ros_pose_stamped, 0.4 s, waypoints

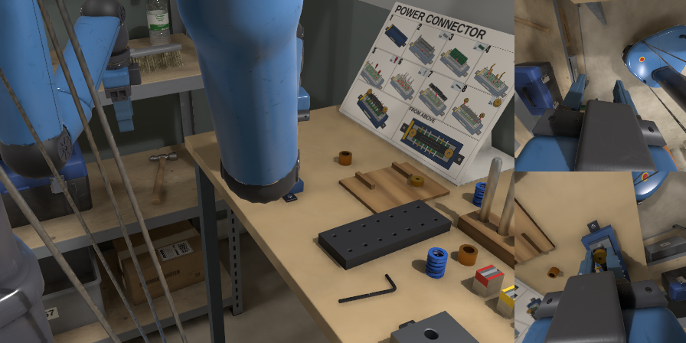R 453 61 83, 0 0 -100, -82 57 0, 25. L 324 383 105, 9 6 -99, -56 -82 -10, 54. Base. Camera -201 -511 545, 62 60 -50, 69 -72 -2
right_pose: {position: {x: 0.4527, y: 0.0611, z: 0.0830}, orientation: {x: -0.463, y: 0.887, z: 0.000, w: 0.002}}
right_gripper: {position: 0.0247}
left_pose: {position: {x: 0.3239, y: 0.3829, z: 0.1054}, orientation: {x: -0.954, y: 0.296, z: -0.034, w: 0.043}}
left_gripper: {position: 0.0537}
base: {forward: 0.0000, left: 0.0000, turn_left: 0.000}

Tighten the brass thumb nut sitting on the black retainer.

right_pose: {position: {x: 0.4528, y: 0.0612, z: 0.0829}, orientation: {x: -0.444, y: 0.896, z: 0.000, w: 0.002}}
right_gripper: {position: 0.0397}
left_pose: {position: {x: 0.3240, y: 0.3829, z: 0.1053}, orientation: {x: -0.954, y: 0.296, z: -0.034, w: 0.043}}
base: {forward: -0.0001, left: 0.0000, turn_left: 0.000}
